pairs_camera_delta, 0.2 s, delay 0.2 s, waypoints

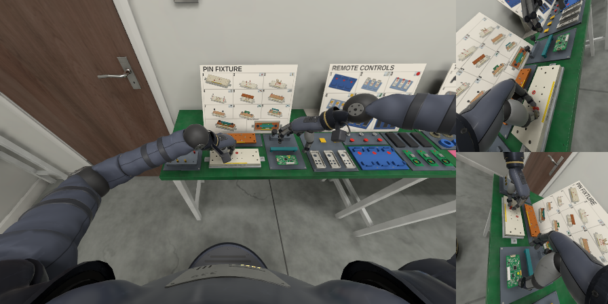R 243 -28 570, 0 61 79, -83 -45 35, 74, tips 15 2 125, 23 91 125, 7 91 125, -10 40 66, -22 39 59. L -1 17 629, 3 59 81, -70 59 -40, 1, tips 15 -36 125, 16 -57 126, 6 -45 62, -10 -43 56, -22 -42 51. Base. Head 0 52. Camera 1348, 0 -62 -79

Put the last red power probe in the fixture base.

R: position x=+0 y=+0 z=+0 rotation rx=+0.0 ry=-0.2 rz=+0.1 grip=-1 thumb thumb_x=+0 thumb_y=+0 thumb_z=+0 index index_x=-1 index_y=+0 index_z=+0 middle middle_x=-1 middle_y=+0 middle_z=+0 ring ring_x=+0 ring_y=+0 ring_z=+0 little little_x=+0 little_y=+0 little_z=+0 | L: position x=+0 y=+0 z=+0 rotation rx=-0.1 ry=-0.2 rz=+0.2 grip=+5 thumb thumb_x=+0 thumb_y=+3 thumb_z=+0 index index_x=-1 index_y=-3 index_z=+0 middle middle_x=+0 middle_y=+1 middle_z=+6 ring ring_x=+0 ring_y=+2 ring_z=+6 little little_x=+0 little_y=+2 little_z=+5 | base forward=+0 left=+0 turn_left=+0.0 | head pan=-0.1 tilt=+0.0
